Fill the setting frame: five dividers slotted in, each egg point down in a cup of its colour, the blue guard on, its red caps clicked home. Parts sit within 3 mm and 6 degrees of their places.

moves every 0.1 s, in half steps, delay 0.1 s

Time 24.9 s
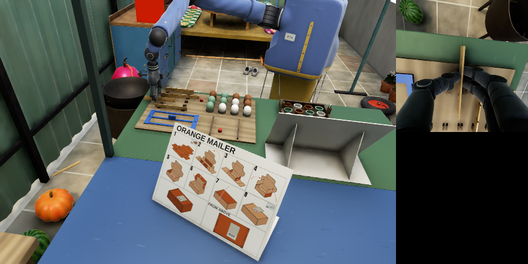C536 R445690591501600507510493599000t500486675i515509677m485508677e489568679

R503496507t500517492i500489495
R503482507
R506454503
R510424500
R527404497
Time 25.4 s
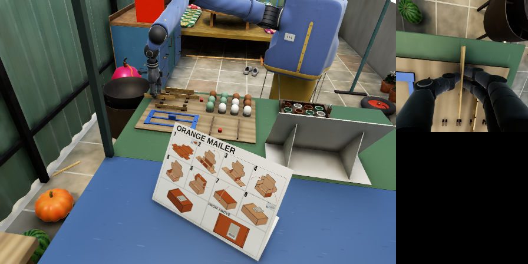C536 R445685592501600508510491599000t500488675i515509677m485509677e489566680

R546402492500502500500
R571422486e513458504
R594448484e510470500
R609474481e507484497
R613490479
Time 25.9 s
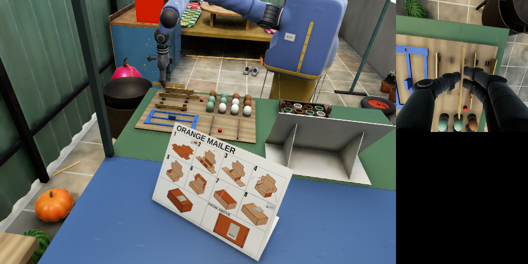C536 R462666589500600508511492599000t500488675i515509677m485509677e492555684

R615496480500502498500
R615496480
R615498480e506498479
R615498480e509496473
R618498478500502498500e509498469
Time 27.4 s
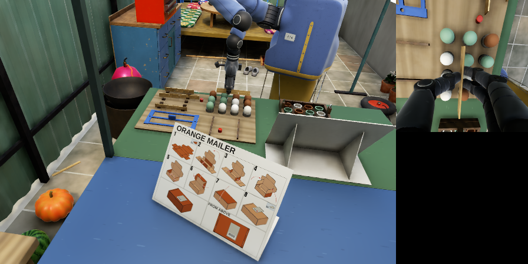C536 R549666573501600509514491599000t500488675i515509677m485509677e505545661

R615496480e533502441
R613498479e535504437
R613498479e540502436
R615498480e542502436
R615498480500502500500e546504435
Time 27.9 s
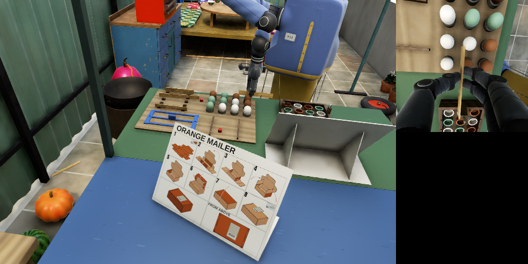C536 R582666568501600509515491599000t500488675i515509677m485509677e518543641

R613496479e550506434
R613498479e552506434
R613498479e556506435
R615498480e558506437
R615498482498502498500e562510438
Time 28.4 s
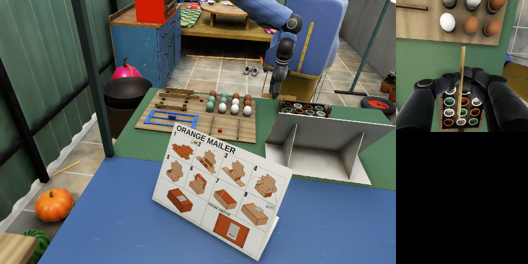C536 R608666563501600509516491598000t500488675i515509677m485509677e530543627

R615498482e568508439
R613500481
R613502479500500500500
R605512480
R596528484
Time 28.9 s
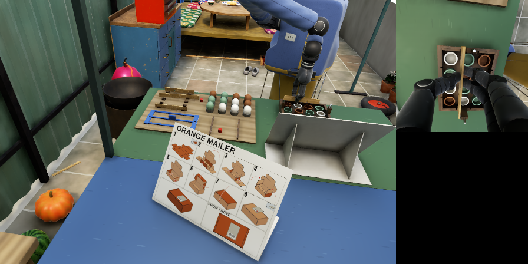C536 R638667558501600509516491598000t500488675i515509677m485508677e550544611

R563544491e542534459
R527554497e517538473
R504548499498502498500e498534486
R500536502
R500516502
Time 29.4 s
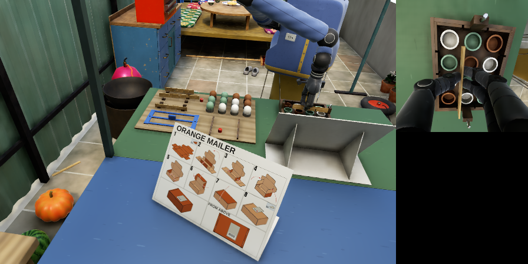C536 R648678556501600509517491598000t500488675i515509677m485508677e560552601

hold
R504498501
hold
hold
hold
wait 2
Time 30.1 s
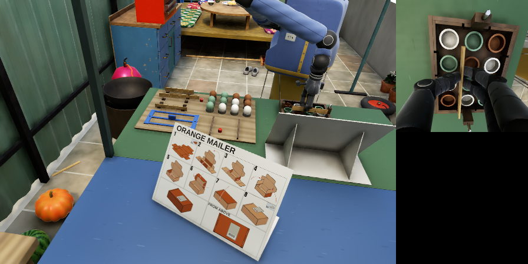C536 R648680556502600508517491598000t500488675i515509677m485509677e559553600

hold
R502500500
hold
R502500500
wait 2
R503498496496502489500
R505498495492502476500
R501500494492502476500
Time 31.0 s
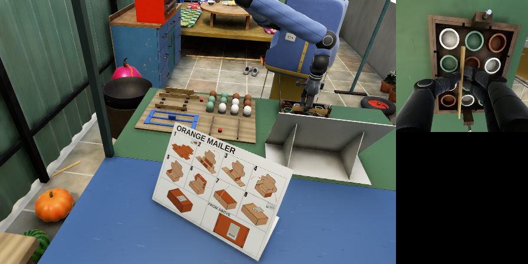C536 R648680556504600507517492598000t500488675i515509677m485509677e557554601

R503500496495502483500
R507500497496502487500
R506500499498502489500
R504502501
R502504500498500498500
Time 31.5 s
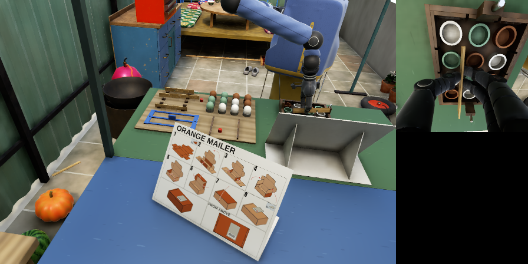C536 R649681554520598503518494598000t500488675i515509677m485509677e544562606

R502504502
R503502505
R503500505
R503500505
R500502502
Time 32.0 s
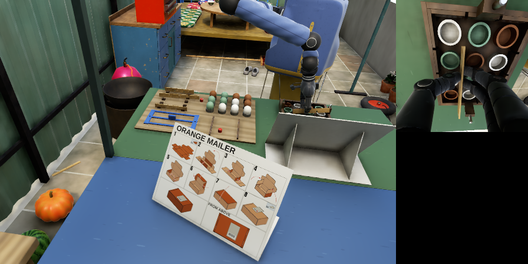C536 R649682555521598502518494598000t500488675i515509677m485509677e543563607

R496504501
R496502499502500502500
R500502500
R504502499
R502502498500500502500
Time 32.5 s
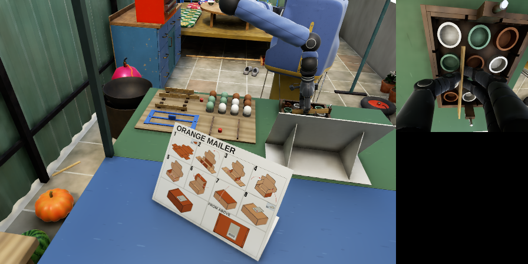C536 R648683555520598503518493598000t500488675i515509677m485509677e543564606

R502500498500502502500
R502500498500502502500
R504504501500500502500
R506506501499498504500
R506510503
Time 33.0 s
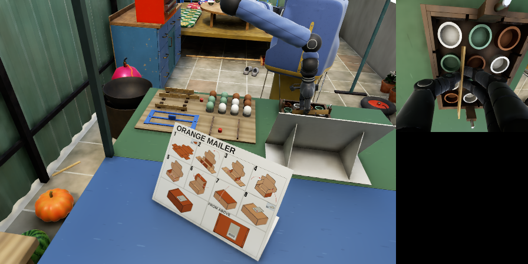C536 R648684554519598503519494598000t500488675i515509677m485508677e544564605

R506514501
Rt500517492i500491497m500488495
hold
R502510502
hold
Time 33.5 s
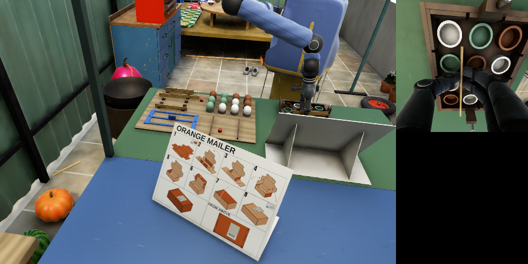C536 R649685554517599503518494598000t500488675i515507675m485509677e546564604

hold
Rt500509496i500496499m500494497
R502508502t500499500i500499500m500499500
Rt500498500i500501500m500501500
R502504502t500497500i500503501m500503500
R502490500t500497500i500505501m500504500
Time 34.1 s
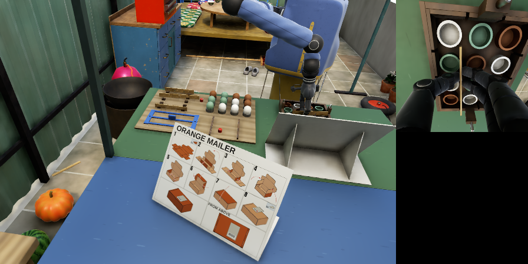C536 R649685555517599503518494598000t500486675i515507675m485510678e546564604

R500472502t500497500
R493446505t500498500i500504501e493464519
R480426509502500500500i500504501m500504500
R453426514502498502500t500499501i500504502
R423442521t500499501i500504502
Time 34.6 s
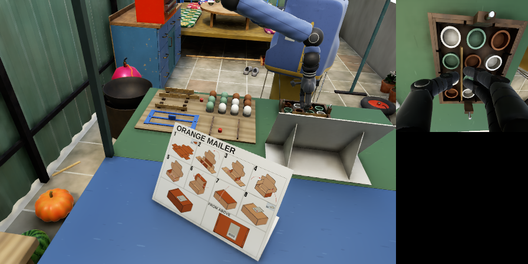C536 R646673556517598503518494598009t500483675i515513676m485515678e542554611

R402466527502498502500t500499501i500503501
R393484530501498504500i500502501e436484566
R391496530i500502500e442486565
R395496530503498505500m500501500
R393498530i500501500
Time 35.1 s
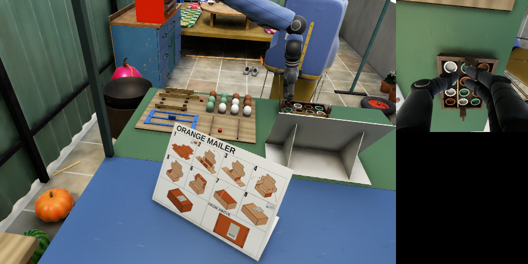C536 R621667562515599503516494598013t500481677i515517678m485517678e528550625

R394498528501498504500
R391500530501498504500e447496570
R393498530501498504500e453494569
R393498530501498504500e455498569
R393496530501496504500e458500568
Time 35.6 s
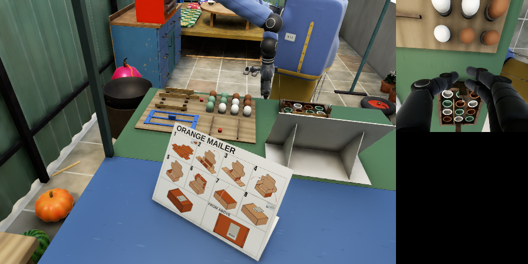C536 R590667570513599505515493599014t500481677i515517678m485518678e510549647

R393498530501498504500e460500568
R391498532501498504500
R391498530501498506500
R393496530
R393498530501498504500e475502559
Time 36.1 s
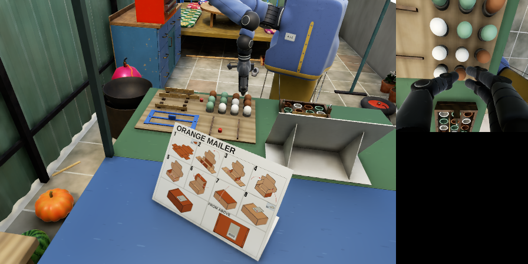C536 R561667577510599506513493599014t500481677i515517678m485518678e500550665

R393498530503498505500
R393496530501498506500
R393496530501498506500
R391498530501498504500e483504548
R391498530501498504500
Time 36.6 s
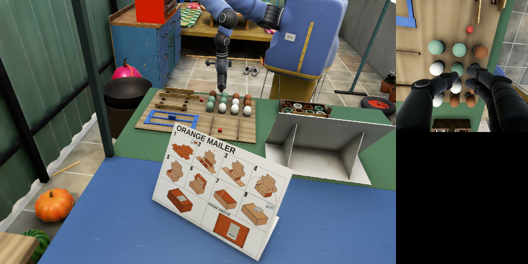C536 R532667585507600507511492599014t500481677i515517678m485518678e494550680

R394496528501498506500
R393496530501498506500
R393496530e490506535
R393498530501498504500e492504531
R393500530501496506500e494506523
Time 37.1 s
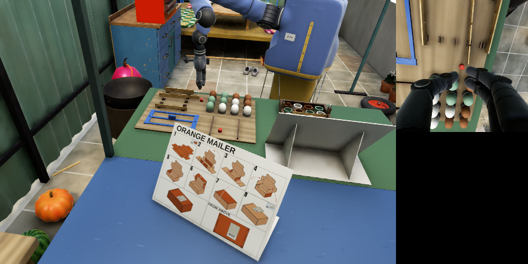C536 R505667591505600508510492599014t500481677i515517678m485518678e491552690

R396508528e491514519
R408528524501498506500e488524510
R425548521e488530500
R453560514
R477556506499500504500
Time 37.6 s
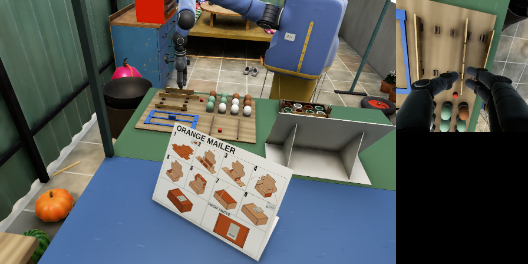C536 R478675598502600509508491599014t500481677i515517678m485518678e488557695

R495542503
R502524500
R504508501
hold
hold
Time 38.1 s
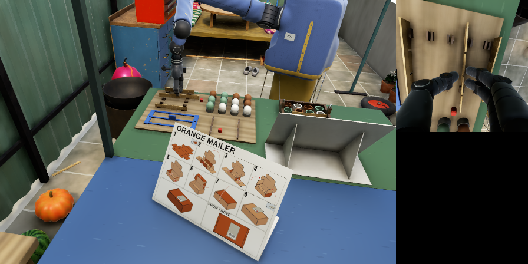C536 R476684599501600509508491599014t500481677i515517678m485518678e487560694

hold
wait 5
R508504501
R510512502
R510520502
R508522501
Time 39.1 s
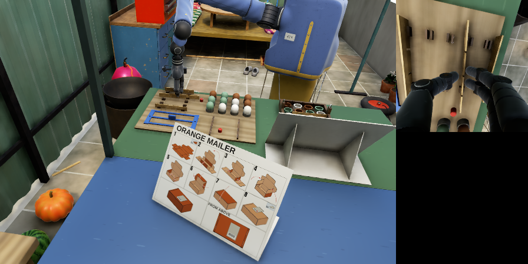C536 R477686599501600508508492599014t500481677i515517678m485518678e487562694

R506520501
R504514503
R502506500
R502500500
Rt500499500
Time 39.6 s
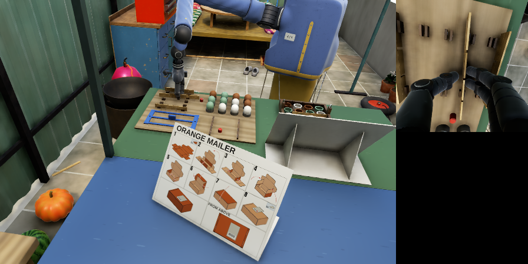C536 R478690599501600508508492599013t500482676i515517678m485518678e486564693

hold
R502498500502498500500t500503500i500496500m500497500
Rt500504500m500496500
Ri500495500
Rt500504500i500501500m500501500
Rt500504500i500501499
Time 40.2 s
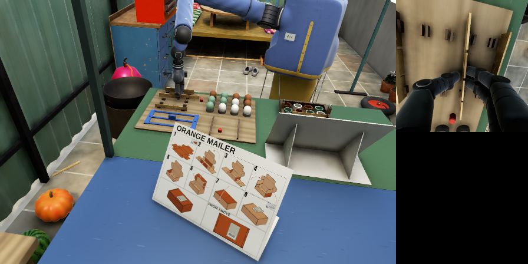C536 R478690599501600509507491599008t500485676i515515678m485515678e487563693

hold
Rt500504500
Rt500499500
Rt500503498i500496499m500496499
Rt500509495i500491497m500491497
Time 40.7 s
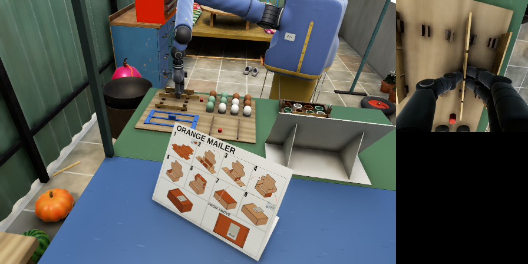C536 R478690599501600509507491599005t500489676i515517678m485517678e487563693

Rt500516492i500486495m500486495
Rt500515493i500487495m500487495
R502492500
R502480500i500487495e502494498
R504462501e506482503
R508436499
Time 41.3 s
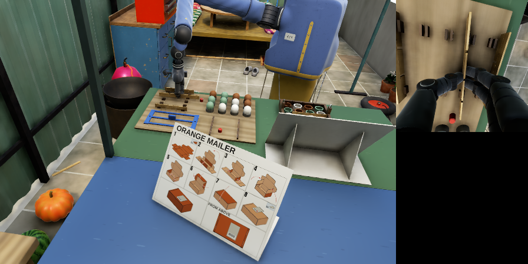C536 R478689599501600509507491599000t500493674i515514677m485514677e487563693

R514414498500502500500
R536408494
R561412490e514460498
R588436485e515466486
R605462480500502500500e512478478
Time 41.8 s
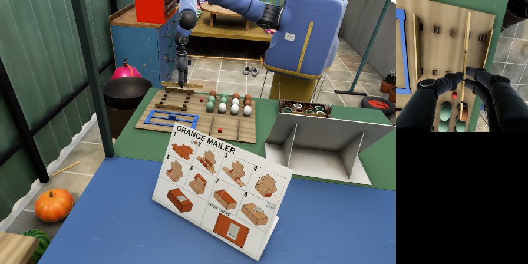C536 R486668598500600508508492599000t500493674i515514677m485514677e490551695

R616486478e509492469
R618494478500502498500e511494463
R617498480e511496459
R620498478500502498500e512496453
R619498480e515494450
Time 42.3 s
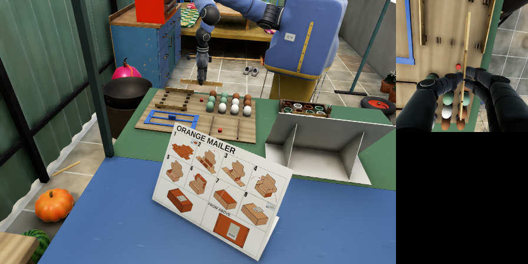C536 R515665592500600508509492599000t500493674i515514677m485514677e494548686

R620498478500502498500
R620498478
R620500478500502498500
R618498478500502498500e525494437
R617498480e530492434
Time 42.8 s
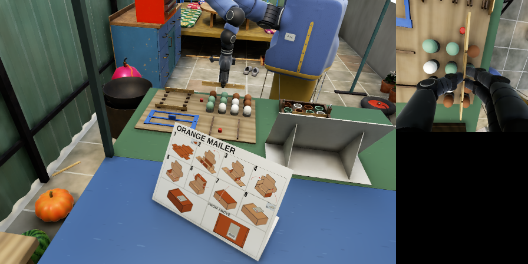C536 R543665588500600509511492599000t500493674i515514677m485514677e499546674

R619498480500502498500e530494434
R620498478e533498431
R618498478500502498500e537498429
R618498478e539498428
R618498478498502498500e543500428
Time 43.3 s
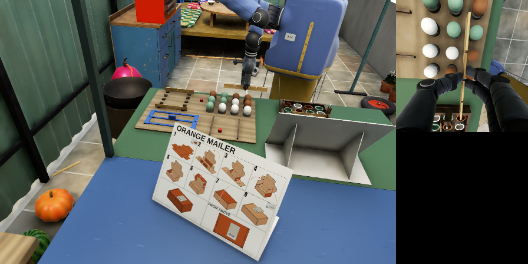C536 R573665582500600509512491599000t500493674i515514677m485514677e509543655

R617498480e547502427
R617498480500502498500e552504426
R618496478500502498500e556502427
R618498478e562504426
R617498480500502500500e563504428
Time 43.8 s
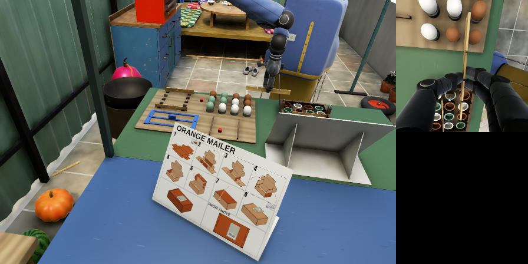C536 R606665576501600509514491599000t500493674i515514677m485514677e527541631

R615498480e567506429
R615498480498502498500e571506433
R617498480498502498500
R617502480
R611510481500502500500
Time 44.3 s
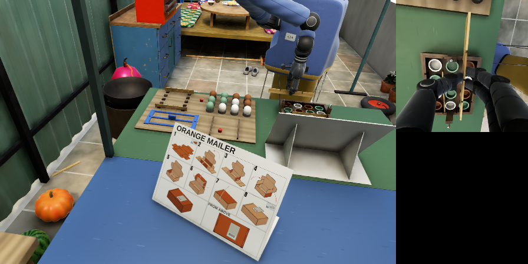C536 R636665571501600508516491598000t500493674i515514677m485514677e548542613

R598524483
R561540488e544532457
R525554496e513536474
R502546500
R500532502
